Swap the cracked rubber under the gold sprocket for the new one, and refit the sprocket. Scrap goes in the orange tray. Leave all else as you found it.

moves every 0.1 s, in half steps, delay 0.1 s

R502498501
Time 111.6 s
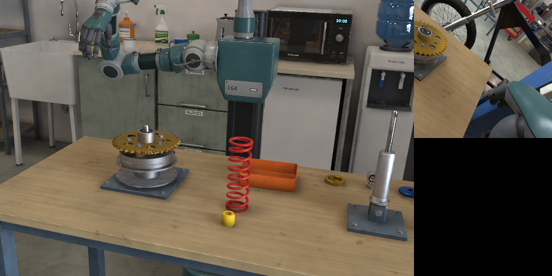C520 R414561618500600501473501404096t515488623i521606624m504606625r487607622l472604602e412582682

hold
Ri501500500r500489501l500498501
R504500501i502500500m501500500r500458494l502476507
Ri502500500m502500500r502437467l506446496
Rm502500500r503450448l507439468
Rr502477457l505462455
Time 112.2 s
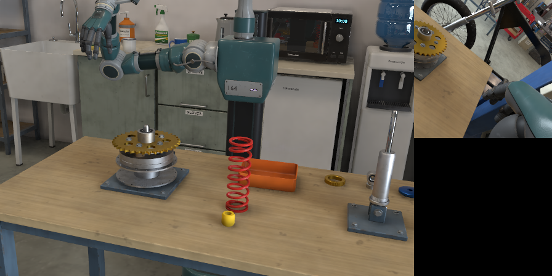C520 R414561618500600501473501404096t515488623i523605624m505606625r488562613l474576609e412582682

Rl501489465
Rl500500486
Ri501498501r500501495l500501494
R509502491t500506501i500491501m500494500
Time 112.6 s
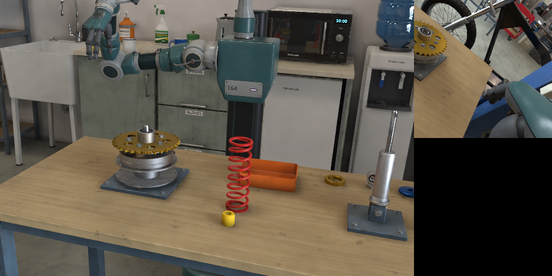C520 R414561618500600501473501404096t515488623i523606624m506606625r490539571l478538563e412582682

R517504474t500511501i500486501m500488500
R532510449t500511501i500488500m500488500
R546516425t500512500i500491500m500488500
R557522405t500506500i500496500m500495500
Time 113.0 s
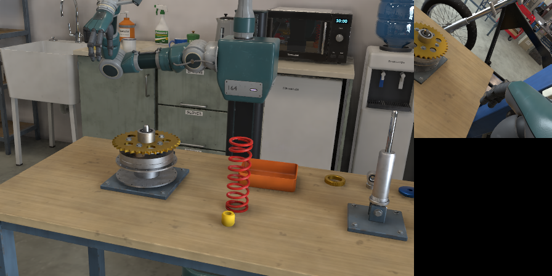C520 R416563613500600501473501404081t515498624i523592626m506596625r490540566l478539560e411579682

R563526394t500505500m500495500
R566528389t500505500i500498500l501500499
R566528389t500514500i500494500m500494499r500500497l501500497
R566530389t500504500i500499500m500498500r500500499l500500499
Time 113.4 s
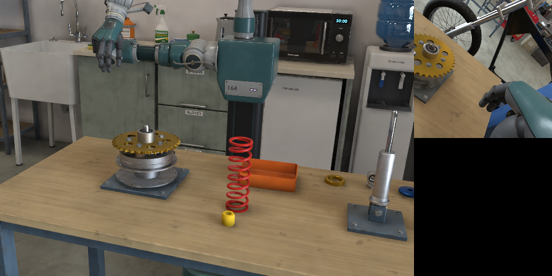C520 R428568592500600502473502404067t515505624i523588626m506588625r490540566l479539560e410565678

R566532389t500497500i500502500m500501500r500500501l500500501e504406436
R566534391
R566534391m500501500r500500501
R564536391
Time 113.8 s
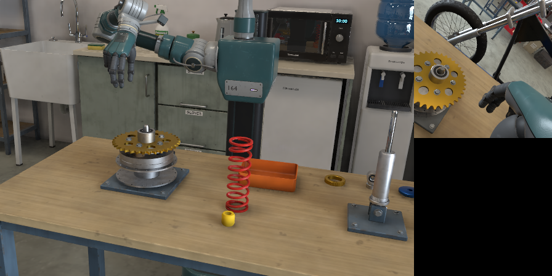C520 R441574570500600502473502404064t515508624i523587626m506587625r490540566l479539560e411544665

R564540391496500501500
R561544398
R556548407e534476398
R544546430
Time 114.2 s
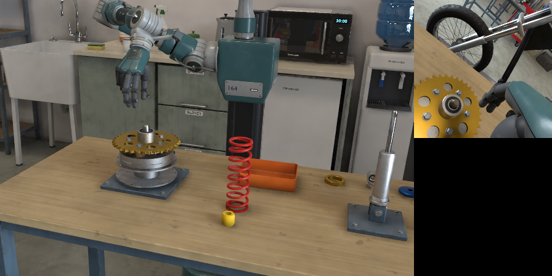C520 R454583548499600501473501404066t515507624i523587626m506587625r490540566l479539560e418529643

R527540456
R513526481
hold
hold
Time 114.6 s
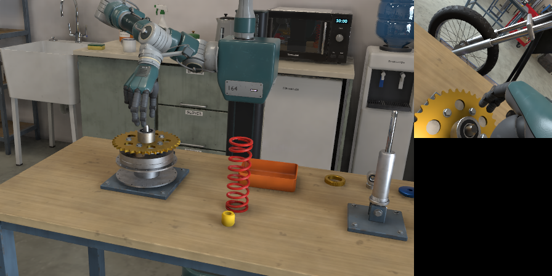C520 R460591538500600501473501404066t515507624i523587626m506587625r490540566l479539560e422528631

R504498499
hold
R502502501
R500514500
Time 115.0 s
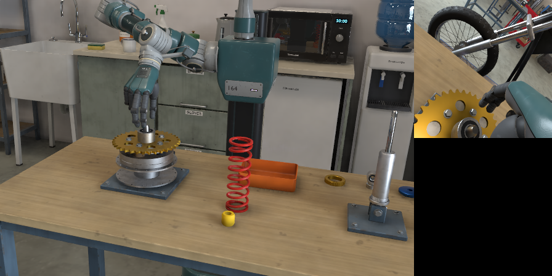C520 R460591537500600500473500404066t515507624i523587626m506587625r490540566l479539560e422528631

R500528500
R503540499
R502542501t500504500i500498500m500497500
R502538501t500505500i500496500m500495500
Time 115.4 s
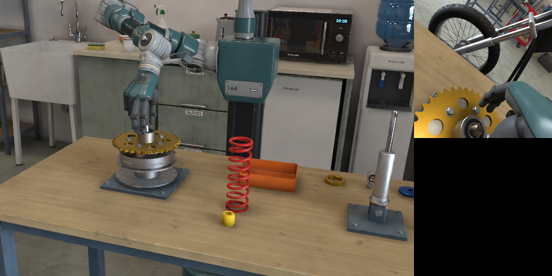C520 R459596537500600500473500404066t515507624i523587626m506587625r490540566l479539560e422529630

R501526503t500505500m500495500
R504514501i500496500
Rt500504500i500498500m500498500r500500499l500500499
Rt501514499i500494500m500493499r500500497l500500498
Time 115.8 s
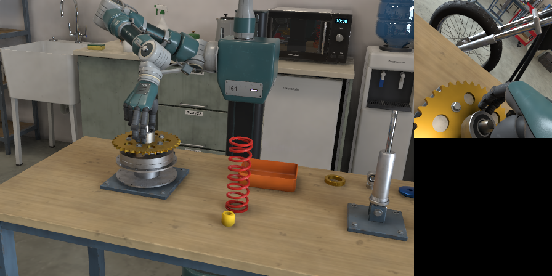C520 R459602537500600500473500404056t515511624i523583626m506582625r490540566l479539560e422531628

Rt500503500i500496500m500496500r500500499l501500500
Rt500498500i500495500m500495500r500500501l501500501
Ri500495500m500496501
Ri500495500m500496500
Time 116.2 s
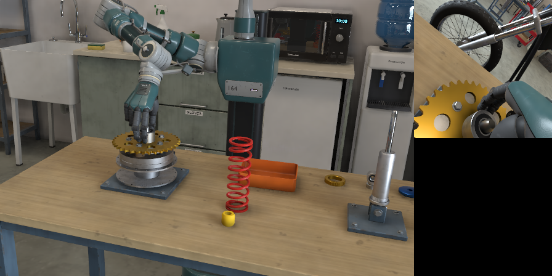C520 R459603537500600500473500404047t515515624i523578626m506577625r490540565l479539559e422531628

Ri500494500m500495500
Ri500494500m500495500
Ri500494500m501500500
Rt501514498i500493498m500494498r500500499l500500499
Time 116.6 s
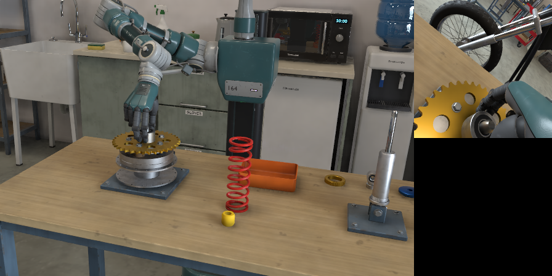C520 R459603537500600500473500404044t515513624i524572626m506573626r490540566l479539560e422531628

Rt502532493i499486496m500486495r500500497l500500497
Rt504545484i497478492m499479491
R501496503t504541486i497479493m499480492r500500497l501500497
R502492501t503534491i497481495m499482494r500500497l501501497
R502484501t503534490i498480494m500481493
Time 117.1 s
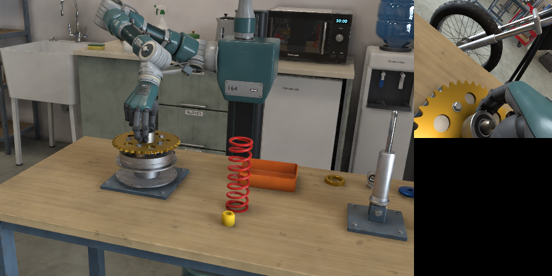C520 R460603537500600500473500404039t515518624i524571625m506572625r490540563l479539557e422531628

R502468501t503539487i497478493m500479492r500500497l500500498
R504448501t504544484i497477492m500478491r500500497l500500498
R504432501t504546482i497476491m499477490l500500498e501486515
R503422503r500501498l500501498e502486513
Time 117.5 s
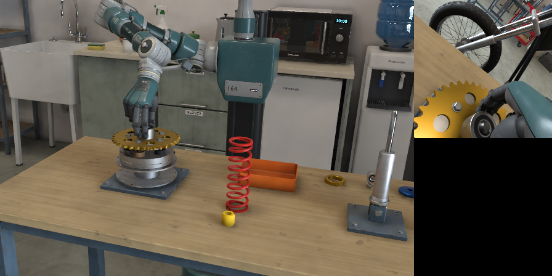C520 R459598537500600500473500404039t516517624i523570625m506571625r490540559l479540554e422530629

R504422501r500501498
R504428501
R504444501
R504458501i496476492r499501499l500501499
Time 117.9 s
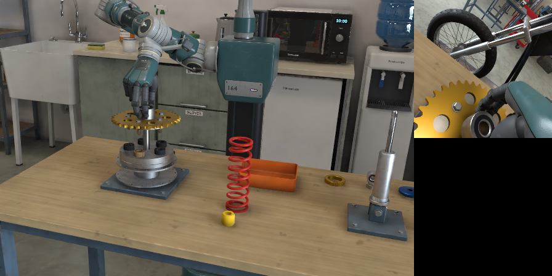C520 R459585537500600500473500404038t515517624i525570625m506571625r490541557l478541552e423526632

R504476501
hold
R501494503r500502499
hold
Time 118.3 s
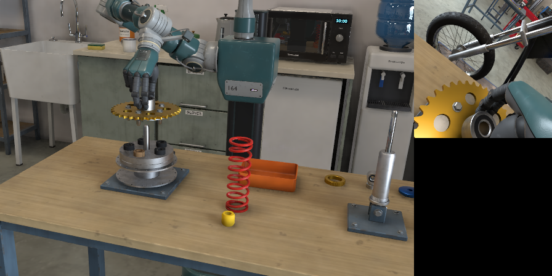C520 R459580537500600500473500404039t515517624i524570625m506572625r490542556l478542551e424524633

hold
R504492501
R502492501
R491486497
R475482494
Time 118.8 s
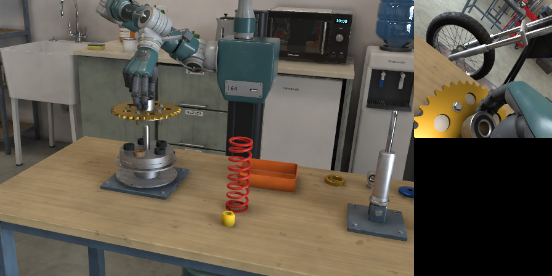C520 R459580537500600500473500404039t515517624i524570625m506571625r490543556l478542551e424524633

R451482488
R430488483
R410500478
R399510475
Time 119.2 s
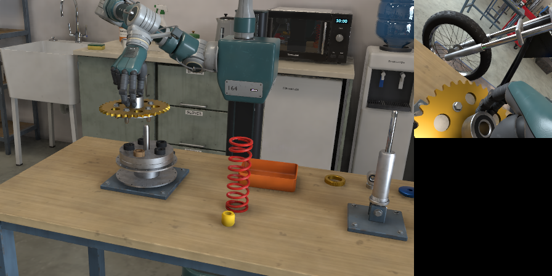C520 R450578534500600500473500404039t515517624i524570625m506571625r490543556l478542551e422526634

R397520474e482538496
R399530475
R405542477
R410554478e495524484
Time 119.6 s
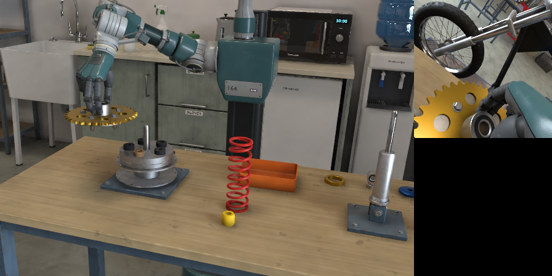C520 R429583529500600501473501404039t515517624i524570625m506571625r490543556l478542551e418533634

R422568480e499522478
R434576482e503520473
R448588487e504520470
R461592489497502501500e504522468
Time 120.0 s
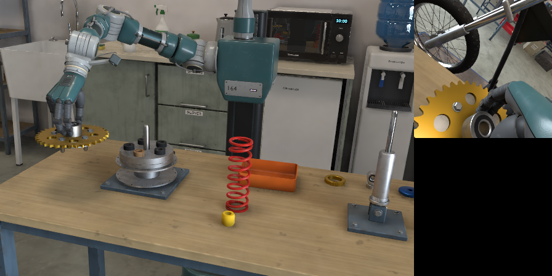C520 R412598524500600501474501404039t515517624i524570625m506571625r490543556l478542551e418538630

R478588495e501528471
R490574499e503524473
R500552500e506512475
R504540501t502534490i498483495m500483494e507510479
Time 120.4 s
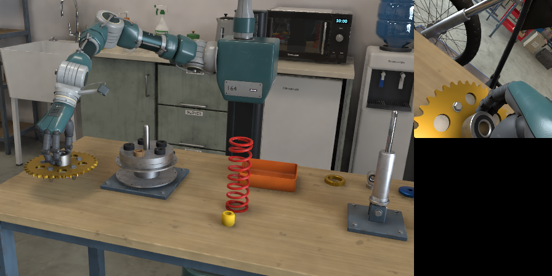C520 R405617523500600500473500404039t515517624i524570625m506571625r490543556l478542551e418542625

R506524502t500510499i499495499m500495499
R503516503t500499500i500501500m500501500
Rt500499500i500501500
Rt500499500i500502500m500502500
